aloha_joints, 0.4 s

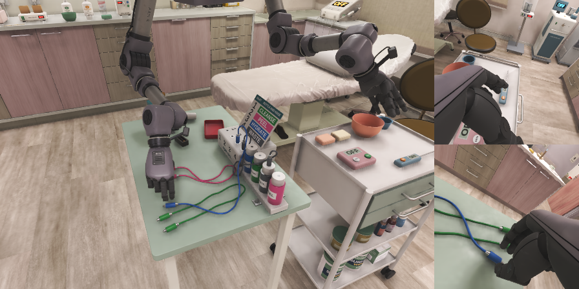R joints -13 19 91 -4 -47 38, 395 -437 56, -1 -1 -100, 89 -45 0, 24, tips 15 27 124, 22 67 126, 5 66 126, -11 40 66, -27 38 59. L joints 34 -11 74 137 79 -60, 695 177 262, 70 -7 -71, 15 -96 25, 96, tips 15 12 123, 26 -105 124, 5 -106 125, -16 -106 122, -40 -102 103. Torso joints 584. Base. Camera 947 -662 623, -67 49 -57, 59 81 0
[0.591, -0.184, 1.292, 2.392, 1.373, -1.051, 1.00, 0.015, 0.012, 0.123, 0.026, -0.105, 0.124, 0.005, -0.106, 0.125, -0.016, -0.106, 0.122, -0.040, -0.102, 0.103, -0.228, 0.329, 1.583, -0.075, -0.812, 0.670, 0.25, 0.015, 0.027, 0.124, 0.022, 0.067, 0.126, 0.005, 0.066, 0.126, -0.011, 0.040, 0.066, -0.027, 0.038, 0.059, 0.584, 0.000, 0.000, 0.000]

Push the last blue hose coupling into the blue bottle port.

[0.591, -0.183, 1.292, 2.393, 1.373, -1.051, 1.00, 0.015, 0.012, 0.123, 0.026, -0.105, 0.124, 0.005, -0.106, 0.125, -0.016, -0.106, 0.122, -0.040, -0.102, 0.103, -0.182, 0.302, 1.494, -0.107, -0.774, 0.667, 0.25, 0.015, 0.026, 0.124, 0.022, 0.067, 0.126, 0.005, 0.066, 0.126, -0.012, 0.040, 0.065, -0.027, 0.038, 0.059, 0.584, 0.000, 0.000, 0.000]
